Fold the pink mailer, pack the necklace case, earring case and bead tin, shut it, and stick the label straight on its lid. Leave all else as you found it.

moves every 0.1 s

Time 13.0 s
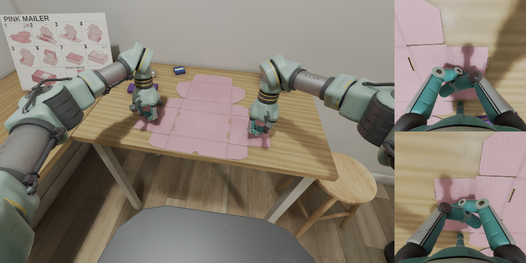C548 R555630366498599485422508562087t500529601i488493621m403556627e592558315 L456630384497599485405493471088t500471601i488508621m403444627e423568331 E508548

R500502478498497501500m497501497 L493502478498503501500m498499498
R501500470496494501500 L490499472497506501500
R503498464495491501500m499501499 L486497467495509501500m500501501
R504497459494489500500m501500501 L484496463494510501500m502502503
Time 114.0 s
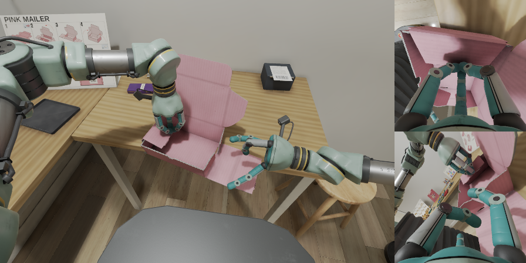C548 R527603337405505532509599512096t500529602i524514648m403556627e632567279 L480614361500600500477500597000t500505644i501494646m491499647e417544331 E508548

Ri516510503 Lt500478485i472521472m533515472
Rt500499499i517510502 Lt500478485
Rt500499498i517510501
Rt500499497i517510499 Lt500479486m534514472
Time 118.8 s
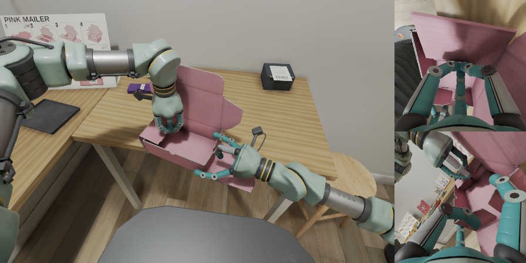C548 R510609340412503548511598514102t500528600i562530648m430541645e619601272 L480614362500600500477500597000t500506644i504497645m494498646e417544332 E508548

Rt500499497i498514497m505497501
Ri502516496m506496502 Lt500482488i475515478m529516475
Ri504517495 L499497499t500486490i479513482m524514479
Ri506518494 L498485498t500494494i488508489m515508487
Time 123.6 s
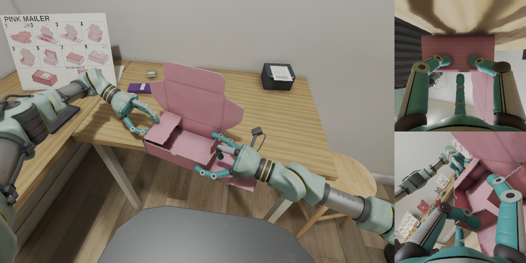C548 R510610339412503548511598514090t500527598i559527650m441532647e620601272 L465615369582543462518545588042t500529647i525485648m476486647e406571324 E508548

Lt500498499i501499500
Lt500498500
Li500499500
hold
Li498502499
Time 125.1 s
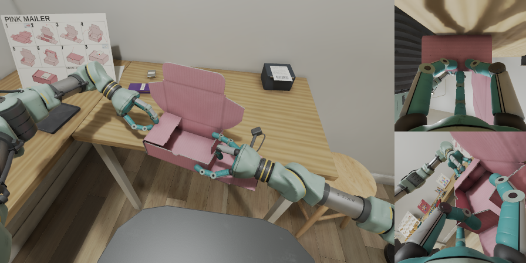C548 R509609339412503547511598514091t500527599i563530649m444533648e620601273 L465614368576555465511542590017t500518645i512493644m485492645e402567322 E508548

L503495497505500510500
L502496497504499509500m506503498
L502497498504499509500
L502498498503499507500
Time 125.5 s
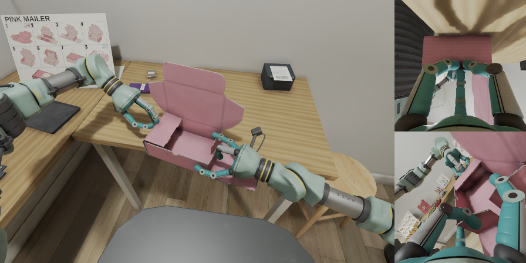C548 R509609339412503547511598514091t500527598i563529649m444533648e620601273 L465613368570565469506538592011t500515645i510496644m488494645e399563321 E508548

L501502499502500505500
L500505499
L500508499
L500508499i499499500
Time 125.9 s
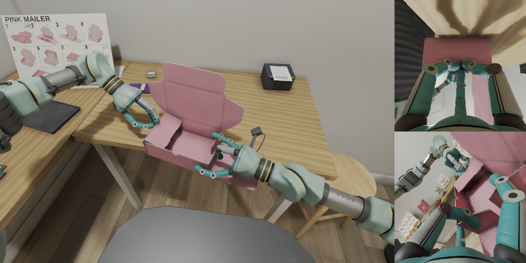C548 R509609339412503547511598514091t500527598i563530649m445533648e619601273 L465613368567568470504537593010t500514644i509496643m486493646e399563321 E508548

hold
hold
hold
L500507499
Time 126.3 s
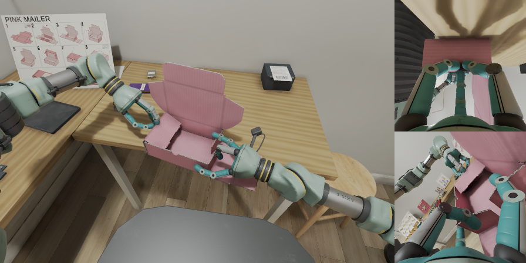C548 R509609340412503547511598514091t500527598i563530649m445533648e619601273 L465614368567568470504537593011t500514644i508496643m485492646e399563322 E508548

L499510500
L499512500
L498513500
hold
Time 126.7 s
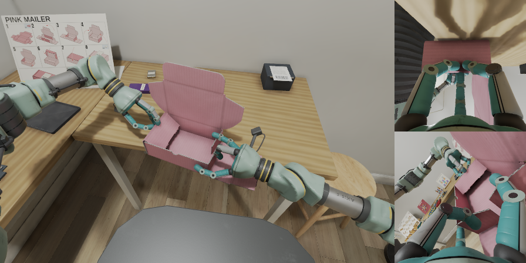C548 R509609340412503547511598514092t500527598i563530649m445533648e619602273 L465615369568567470505537593014t500513644i508495644m482490647e399564322 E508548

Lm511506496
L499508499t500499499i499501499m513507495
Lt500498499i498501498m515508494
Lt500497499i497502498m516509494
Lt500497499i497502498m517509493
Lt500497499i497502498m518510492
Lt500497499i496502498m519510492
Lt500497499i496502498m520511491
Lt500497498i495503497
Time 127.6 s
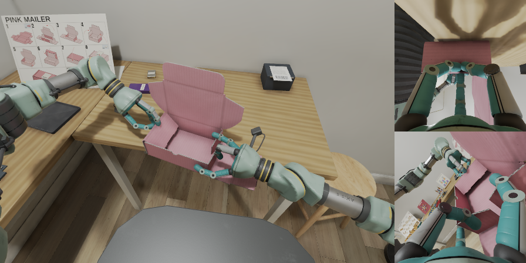C548 R509609340412503547511598514092t500527598i563530649m445533648e619602273 L465616369568567470505537593009t500509643i506497641m481490647e400564322 E508548

Lt500504502i503498502m512507496
L499504499t500496498i493504496m522512489
L500500499500499501500t500494497i492504495m524513488
L500496498500498500500t500493496i491505494m525514487
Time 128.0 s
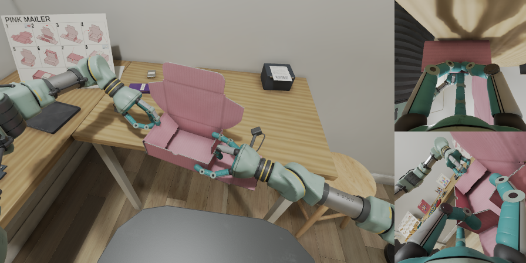C548 R509609340412503547511598514091t500527599i563530649m445533648e619602273 L465615369568567470504537593007t500509643i505498641m482490647e399564322 E508548

L501494498499498499500t500493496i491504494
L501493498499499498500i490504494m524513486
L502493498499499497500i492503495m519510488
L501493498499500497500i491504494m519510487
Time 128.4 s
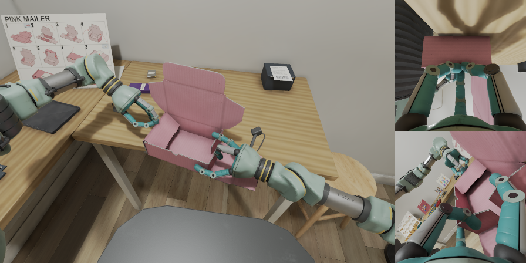C548 R509609339412503547511598514092t500527598i563530649m445533648e620601273 L465613368570565471503538593000t500509642i503498640m490494645e398563321 E508548

L501495498499500497500i493504495m516509489
L500497499499500497500i492505495m515508490
L500498500499500497500t500493496i491505494m515508490
L500500500t500505504i507496506m495496503
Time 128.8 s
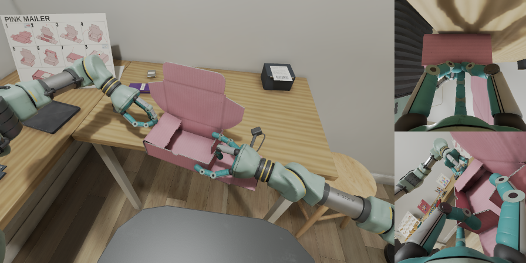C548 R509609339412503547511598514092t500527598i563530649m445533648e620601273 L465612368572562470505539592000t500509642i504498641m493497643e398564320 E508548

L500503500t500503504
L500506499t500505503i506496504m498497502
L501509499t500495497i491505495m512507494
L501509499t500485491i483511487m523513485
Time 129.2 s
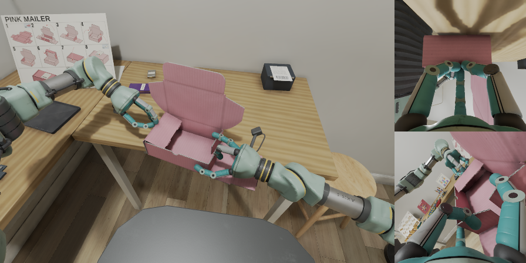C548 R509609339412503547511598514091t500527599i563530649m445533649e620601273 L465613368573561470505539592002t500509644i504497642m489494646e398565321 E508548

L501511499t500490495i489508493m518510490
L500513499t500497499i498503499m512508494
L500515498t500501501i504500502m507505497
L499514499i503501502m508506496
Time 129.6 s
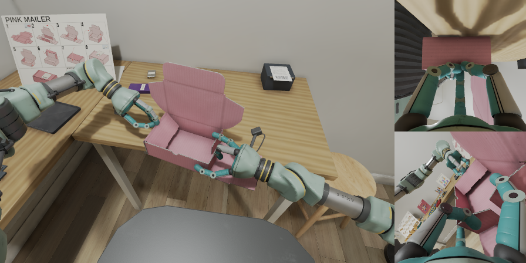C548 R509609340412503547511598514092t500527598i563530649m445533649e619602273 L465615369574561470505539592004t500509644i502496642m486492647e399566321 E508548

Lm509506496
hold
Lm512507495
hold
Li500501499
L501509498t500498499i499502499m514508494
L501510498t500497498i498502498m515509493
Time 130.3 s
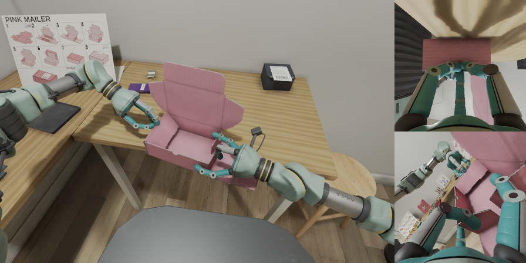C548 R509609340412503547511598514092t500527599i563530649m445533649e619601273 L465615369574560470506539592006t500510645i504497643m485491648e399566321 E508548

L501513498t500496498i497503498m516510492
L501516498t500502501i504499502m509506497
hold
hold
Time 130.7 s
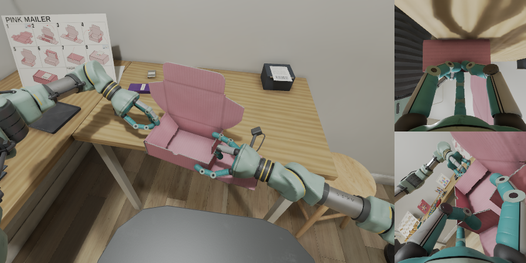C548 R509609340412503547511598514092t500527598i564530649m445534649e620601274 L464616369574560470506539592010t500511645i505496644m482489648e399567321 E508548

Lt500496498i497503498m517510493
Lt500492496i490506494m523514489
Lt500491495i489506493m525515487
Lt500496498i495504496m521513490
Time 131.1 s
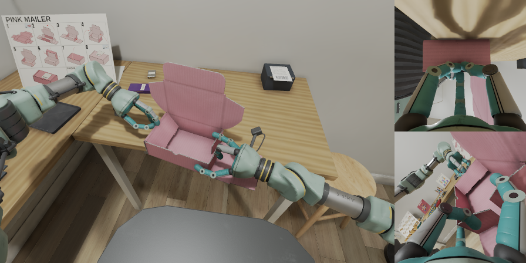C548 R509609340412503547511598514092t500527598i564530649m445534649e620601274 L465616369575559470506539592006t500508644i503496643m483490648e399567321 E508548

L502514498t500503501i504500501m511507496
Lt500504502i505499502m510506497
L502513498i504499502
L503508497t500505501i506497502m507505497
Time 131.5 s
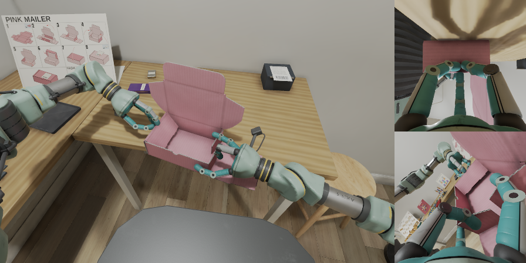C548 R509609340412503547511598514092t500527598i564530649m445534649e620601274 L464616369575559470506539592012t500511645i506496644m481488648e400567321 E508548

L504502496t500511501i512494502m501501498
L504497495501500504500t500514501i515492502m496498498
L504493495501500504500t500511501i512493501m495497499
L503492496501500504500m494497501
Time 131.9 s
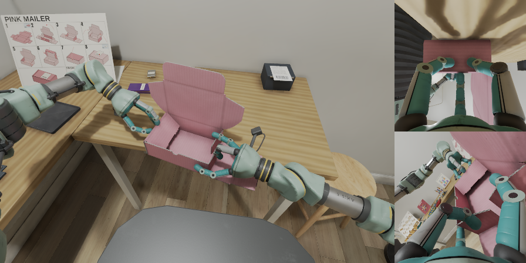C548 R509609339412503547511598514091t500527599i563530649m445533649e620601273 L465615368573562470505539592033t500525646i520488646m479488646e398566320 E508548

L503493497502500504500m496497501
L502497497502500504500m499499500
L502500497502500504500i501499500
L502502496501500503500m501501500
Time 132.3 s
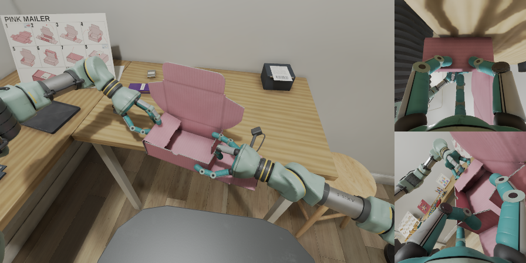C548 R509609339412503547511598514091t500527598i563530649m445533649e620602273 L465614367570566471503537593039t500527647i523487646m476486646e397564320 E508548

L503503497501500503500
L503503496502500504500
L504502496503500506500i500499501
L504501495505500512500
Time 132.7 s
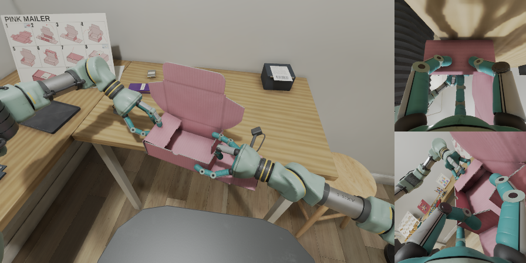C548 R509609339412503547511598514091t500527598i563530649m445533649e620602273 L466616366567570473501536593039t500527647i524487646m476486647e396563319 E508548

L505499495507500518500i500498501
L506498495509500524500
L507497496511500526500
L507499497512500527500
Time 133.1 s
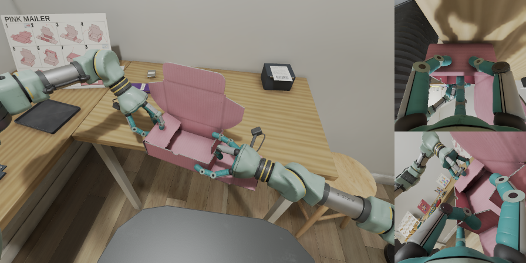C548 R509609339412503547511598514091t500527599i563530649m445533649e620601273 L467616365547586480494526596040t500527647i525487647m476487647e397557321 E508548

L506502498511500526500i499498500
L506508500510500524500
L505514502508500521500i499499500m501500500
L505519504507500518500
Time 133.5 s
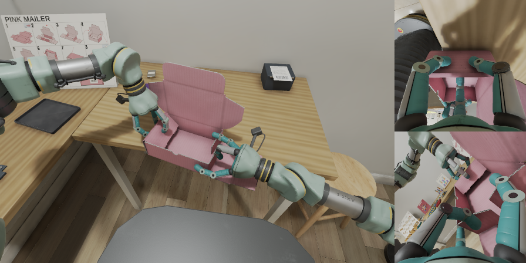C548 R509609339412503547511598514091t500527598i563530649m445533649e619602273 L468618365521597492488511599040t500527647i524485647m476486647e403550325 E508548

L504520505506500515500
L502520505506500513500i499500500
L501517504505500511500i500501500e518498509
L500511503
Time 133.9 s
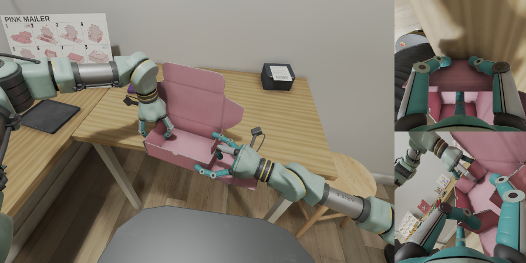C548 R509609339412503547511598514091t500527598i563530649m445533649e619602273 L468624367506600498487503599040t500527647i523485647m476486647e410550329 E508548

hold
hold
hold
hold
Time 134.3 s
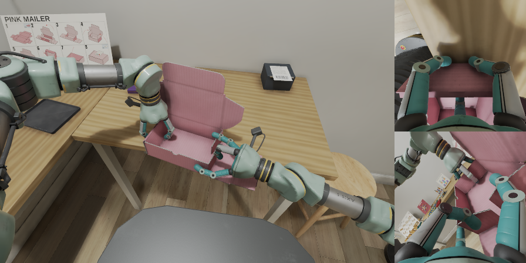C548 R509609339412503547511598514091t500527599i563530649m445533649e619602273 L468627368502600499487501599040t500527647i524486647m476485647e411549329 E508548

Lm501502500
L499500500
Lm502502499
Lm502502499
L499499500
